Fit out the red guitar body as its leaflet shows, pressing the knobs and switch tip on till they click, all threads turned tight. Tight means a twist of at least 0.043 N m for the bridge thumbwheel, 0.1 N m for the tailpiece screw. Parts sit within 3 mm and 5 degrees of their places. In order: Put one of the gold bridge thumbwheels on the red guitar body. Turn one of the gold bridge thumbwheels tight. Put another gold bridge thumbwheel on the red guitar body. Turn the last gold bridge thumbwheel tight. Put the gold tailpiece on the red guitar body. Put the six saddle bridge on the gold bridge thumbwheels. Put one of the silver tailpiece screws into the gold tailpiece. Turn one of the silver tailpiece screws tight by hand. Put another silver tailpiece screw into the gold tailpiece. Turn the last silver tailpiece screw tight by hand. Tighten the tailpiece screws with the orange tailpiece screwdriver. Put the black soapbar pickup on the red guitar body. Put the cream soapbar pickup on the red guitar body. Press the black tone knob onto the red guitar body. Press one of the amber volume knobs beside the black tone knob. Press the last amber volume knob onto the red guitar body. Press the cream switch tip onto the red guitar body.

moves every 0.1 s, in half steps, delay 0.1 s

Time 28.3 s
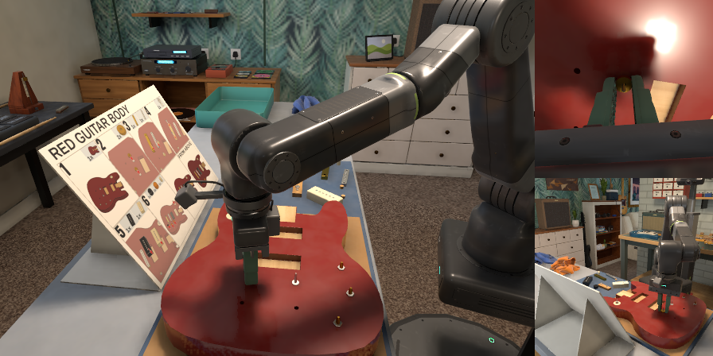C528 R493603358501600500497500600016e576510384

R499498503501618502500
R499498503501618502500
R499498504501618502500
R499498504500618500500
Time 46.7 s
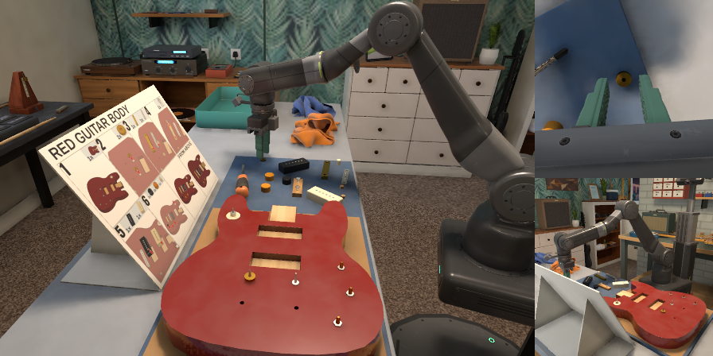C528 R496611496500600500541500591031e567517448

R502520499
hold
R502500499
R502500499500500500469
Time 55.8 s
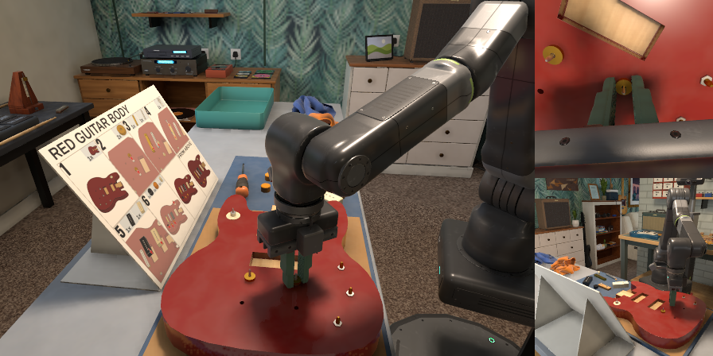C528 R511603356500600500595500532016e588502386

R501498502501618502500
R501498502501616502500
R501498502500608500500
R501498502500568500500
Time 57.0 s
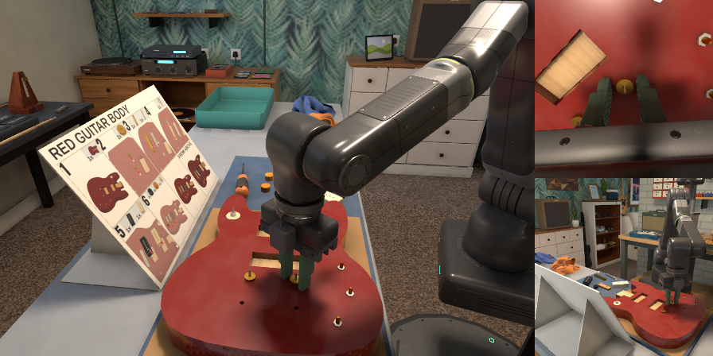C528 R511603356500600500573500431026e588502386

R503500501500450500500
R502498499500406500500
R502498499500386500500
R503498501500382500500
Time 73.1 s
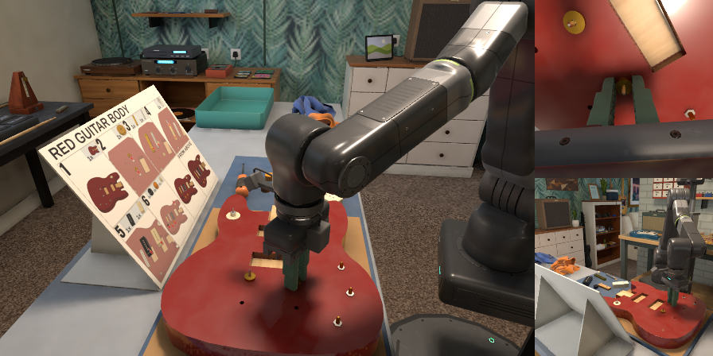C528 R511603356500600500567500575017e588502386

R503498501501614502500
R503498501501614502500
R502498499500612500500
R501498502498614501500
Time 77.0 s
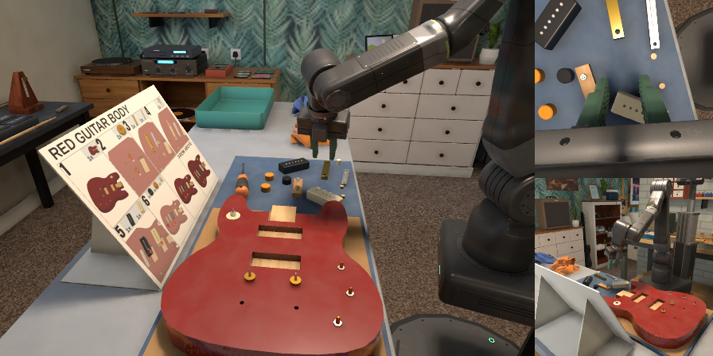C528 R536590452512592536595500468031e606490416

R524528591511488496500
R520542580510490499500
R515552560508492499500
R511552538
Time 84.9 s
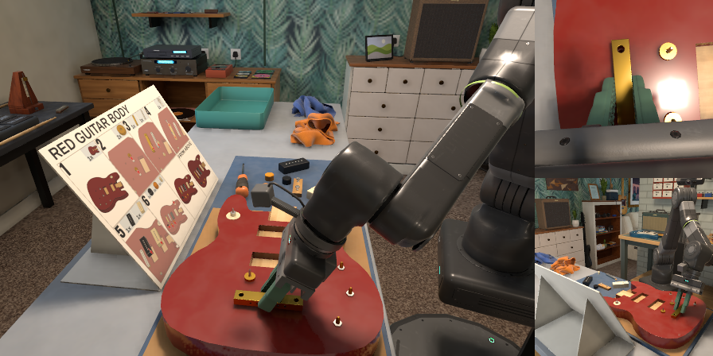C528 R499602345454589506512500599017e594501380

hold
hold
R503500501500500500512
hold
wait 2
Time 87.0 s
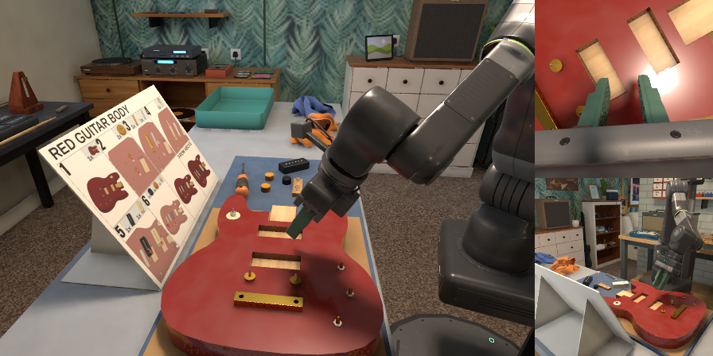C528 R514590377461589525556501583029e607492396

R551498607501548497500
R549500608499548498500
R550500610500546500500
R551500609500546500500
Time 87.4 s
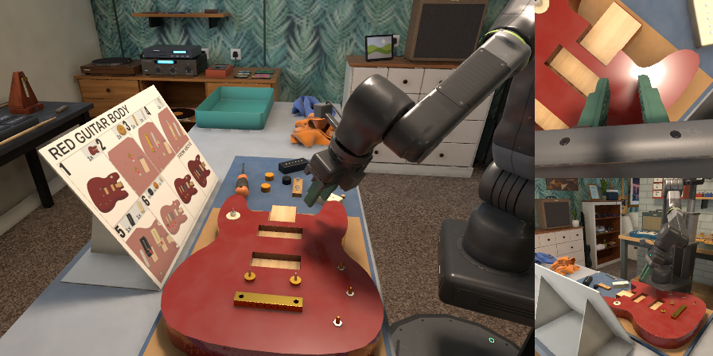C528 R525590400473589537581500558029e613489404

R551500607500548500500
R549500608502548499500
R549500608501546497500
R550500605500546500500
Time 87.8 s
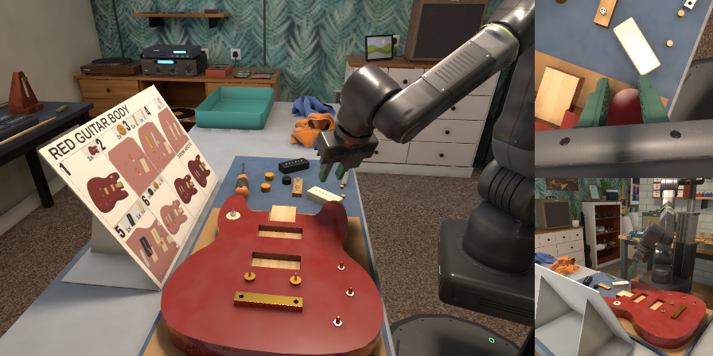C528 R535590424488589544596501526029e618487410

R549502603500546500500
R546508598502542499500
R541516592502538499500
R535530581500532500500
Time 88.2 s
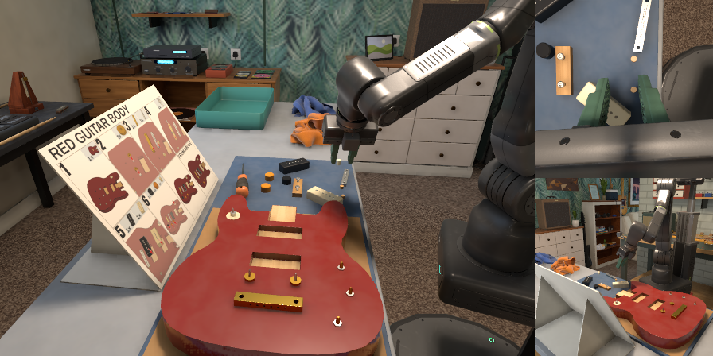C528 R546591446503589545600500493029e619487415

R531544570500526500500
R522550551502518499500
R515548535502510499500
R507538519500504500500
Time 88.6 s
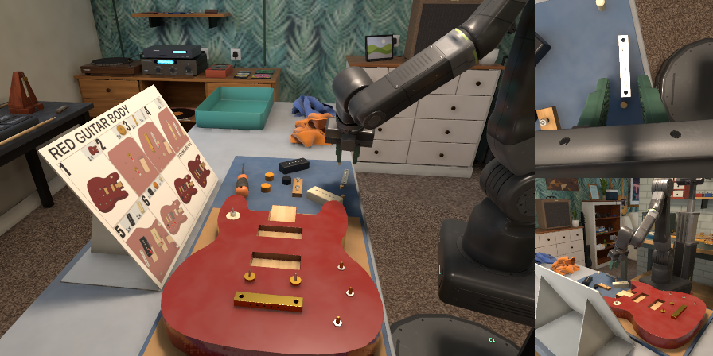C528 R552599461512589543596500473029e613488418

R503524508
R503512503
hold
hold
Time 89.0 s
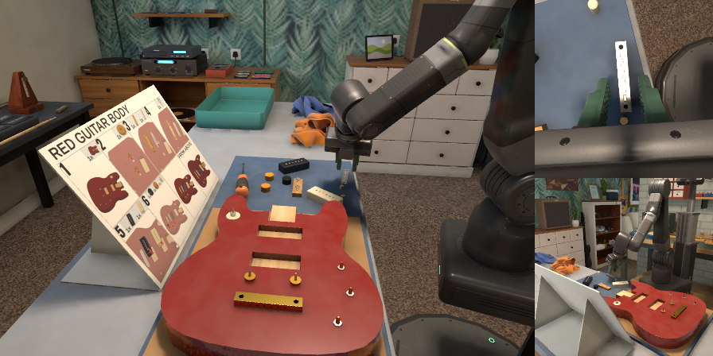C528 R553605464513589543596500471029e608489419

hold
hold
hold
R499498498
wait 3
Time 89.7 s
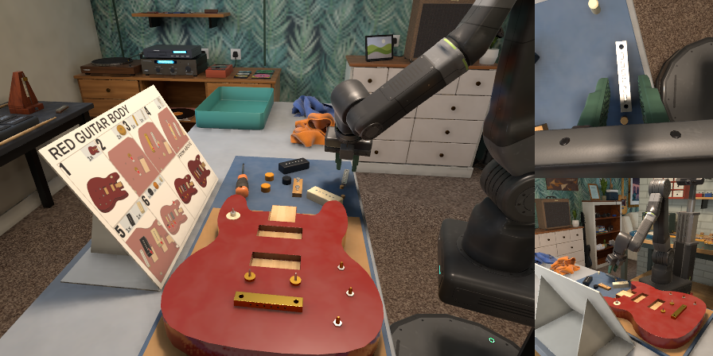C528 R553605464513589543596500472029e608489419

R501512504
R501524508
R502528512
R504528511
R505522509
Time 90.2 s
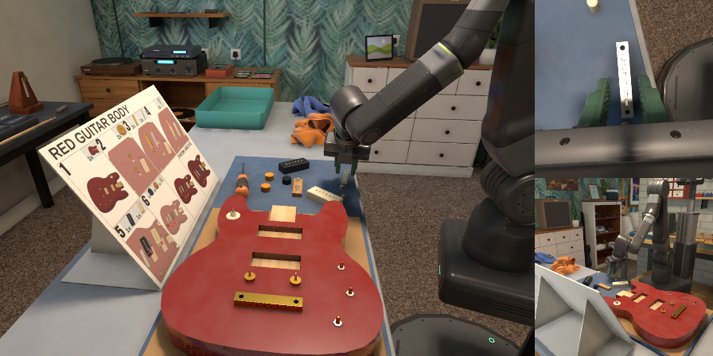C528 R553610465513589543596500472029e605490420

R504516505
R501508504
hold
R502500499
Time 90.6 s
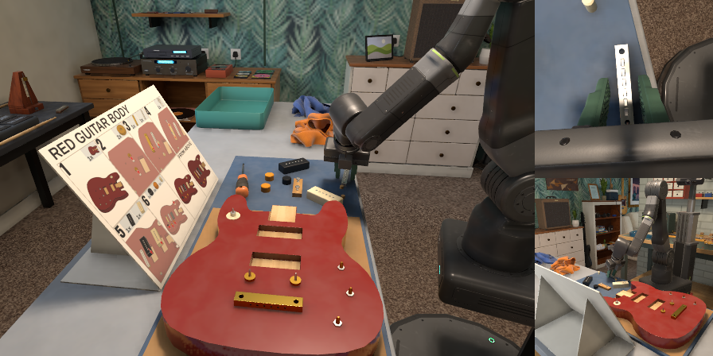C528 R553613467513589543596500472029e601491421

R502500499500500500471
hold
hold
hold
hold
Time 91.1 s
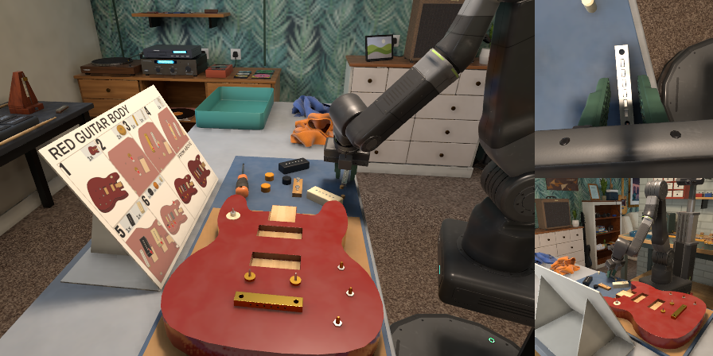C528 R554614467513589543596500472017e601491421

hold
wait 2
R502484499
R501466497
R498442494500498500500
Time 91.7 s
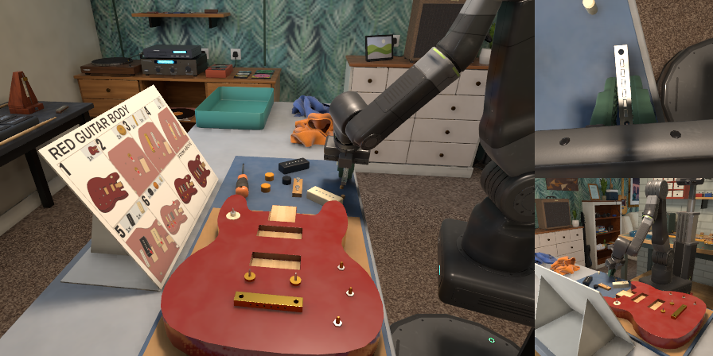C528 R554611467513589543596500471013e602491421

R493424486500492500500
R481418458500480500500
R469424430502470499500
R458448411502460499500
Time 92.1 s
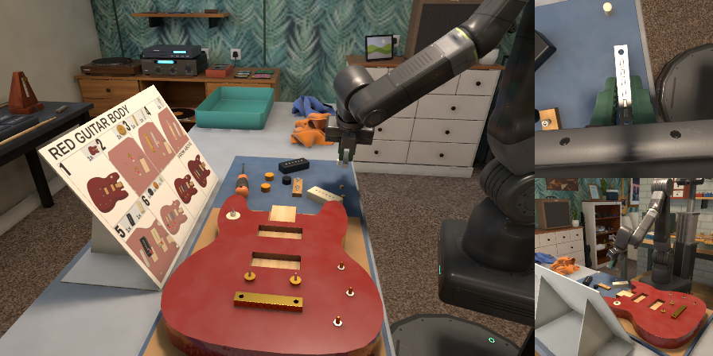C528 R550595460508589544598500482013e615488418

R450474401500454500500
R447490393498450501500
R447498392497450499500
R447500392498450501500
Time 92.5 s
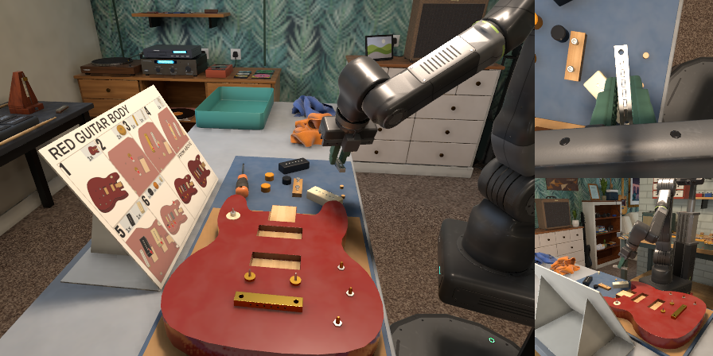C528 R540590438492589545599500517013e620487414

R447502392498450501500
R449502391498450501500
R449502391500450500500
R447502392500448500500
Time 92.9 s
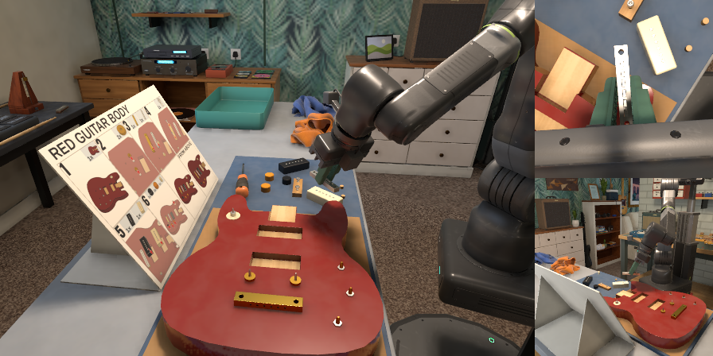C528 R528590414477589539586500552013e617487409

R447502392498448501500
R447502392498450501500
R447500392498450501500
R449500391498450501500
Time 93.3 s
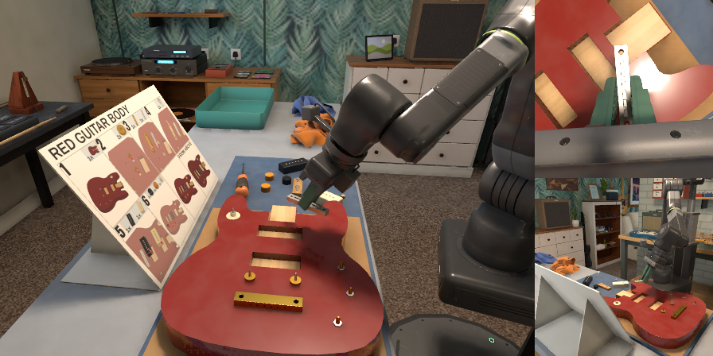C528 R517590390464589528560500580013e612489402

R450502395500452500500
R453508402500454500500
R458512411498458501500
R466516427498466501500
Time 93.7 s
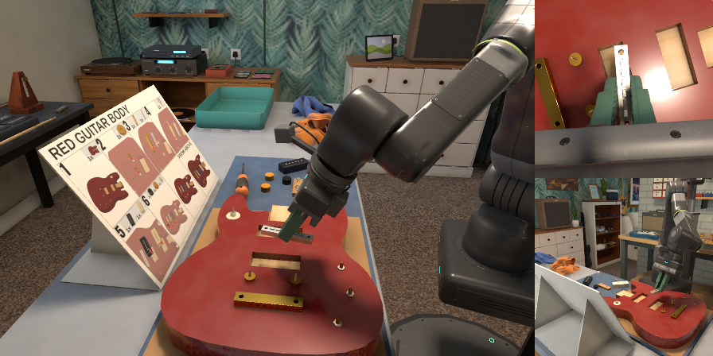C528 R506591367457589514529499596013e605493395

R474520445498474501500
R484522467498484501500
R493516486500492500500
R499508498
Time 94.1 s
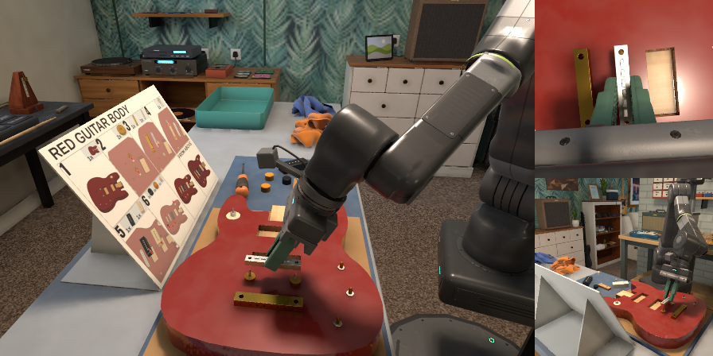C528 R501595357455589506513500599013e599496389

hold
R503500501
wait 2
R501498502
hold
R501498504
hold
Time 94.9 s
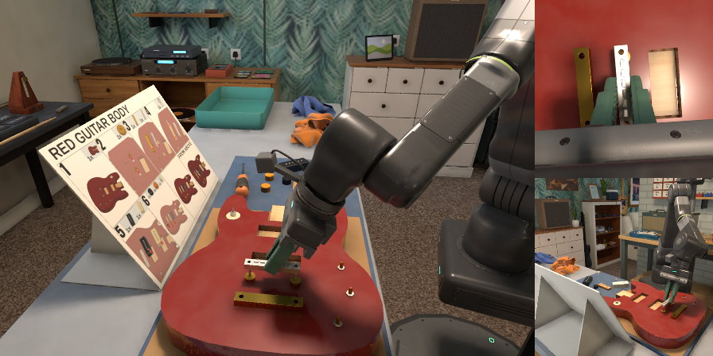C528 R501596357455589506512500599013e598497388

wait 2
R501500502
R501504502
R501508502500498500500
R501510502
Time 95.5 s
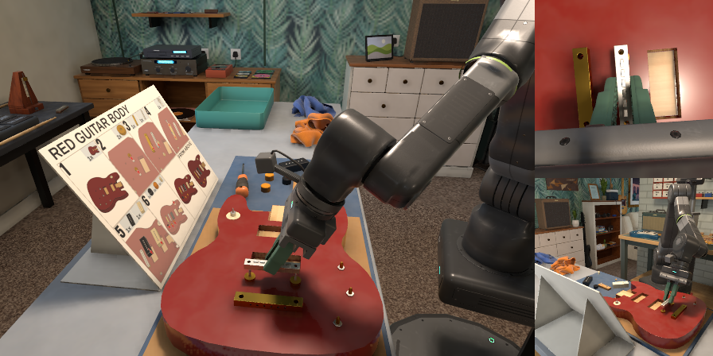C528 R501596357455589506512500599013e598497388

R501510502
R500510500
R501496502
hold
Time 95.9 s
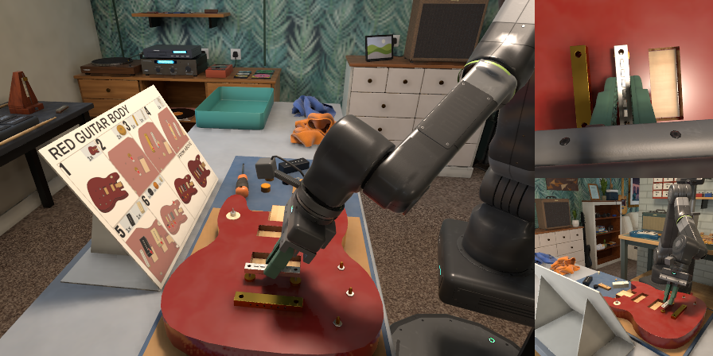C528 R501599357456589505511500599013e597497388

hold
hold
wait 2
R500498500
R501498497
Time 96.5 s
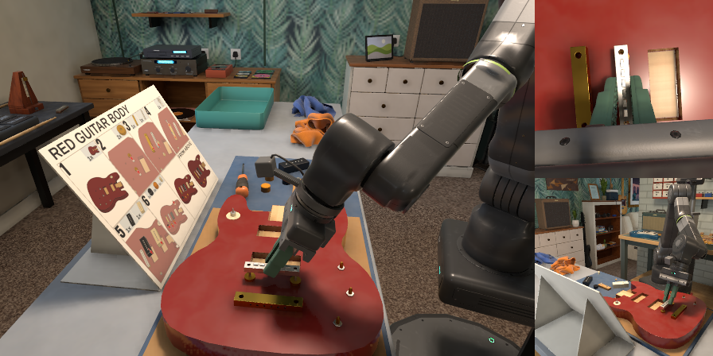C528 R501598357455589506511499599013e597497388

R501500497
R500504500
R501508502
R501512502
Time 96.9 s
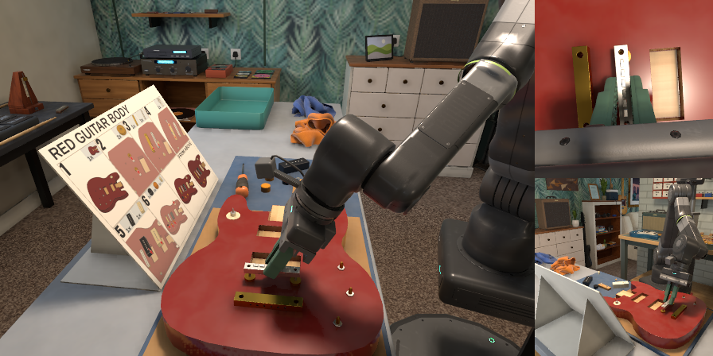C528 R501598357455589506511499599013e597497388

R501512502
R501508502
R501508502
R500508500
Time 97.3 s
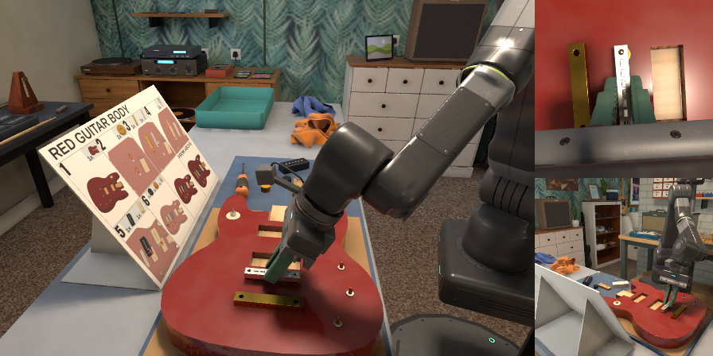C528 R501601357455589505511499599013e596498387

R501498502
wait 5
R501498502500500500512
hold
hold
hold
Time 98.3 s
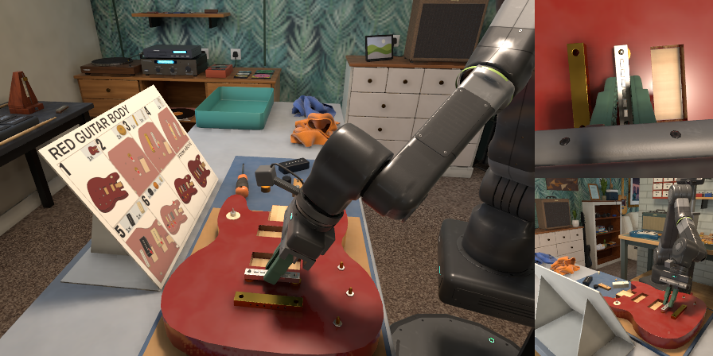C528 R501601357456589505511499599013e596498387

hold
R500500500
hold
hold
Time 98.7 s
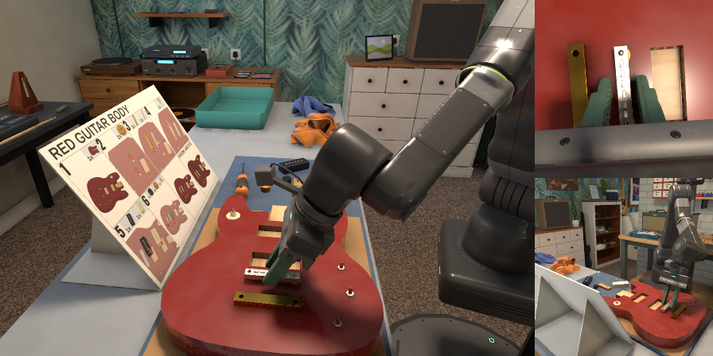C528 R501601357456589506511499599025e596498387

hold
R503484501
R502470506
R506458523499490496500
R510454545497478492500
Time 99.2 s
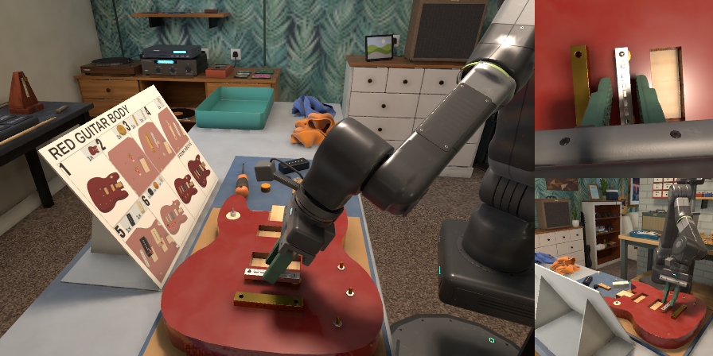C528 R501598357456589505511499599025e597497388

R516462575500466489500
R520478599502454487500
R522490609503448484500
R524496610505446483500
